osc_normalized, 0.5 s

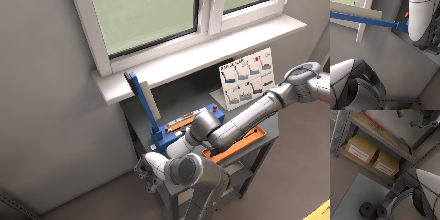R 493 20 737, 1 0 -100, 23 97 0, 8, tips 16 33 134, 17 68 135, 7 47 78, -11 44 70. L 450 171 872, 10 57 -82, -100 7 -7, 9, tips 17 -33 122, 19 -69 123, 6 -47 80, -11 -44 71. Base. Camera 152 238 1506, 60 -32 -73, -52 -85 -5

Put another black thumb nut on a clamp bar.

[0.002, -0.004, 0.084, 0.000, 0.001, 0.014, 1.00, 0.001, 0.011, -0.003, 0.002, -0.007, -0.003, 0.001, 0.001, -0.025, 0.000, 0.001, -0.029, 0.000, 0.000, 0.000, 0.000, 0.000, 0.000, 0.84, 0.000, 0.000, 0.000, 0.000, 0.000, 0.000, 0.000, 0.000, 0.000, 0.000, 0.000, 0.000, 0.000, 0.000, 0.000]
